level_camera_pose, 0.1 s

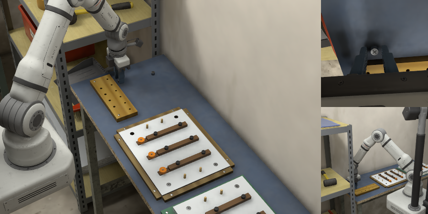R -158 1324 1627, 0 100 0, 48 0 -88, 26. Base. Camera 1344, 0 67 74, 100 0 0
R460831657500600500548500412026 B500500500

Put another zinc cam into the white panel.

R460831657500600500548500412000
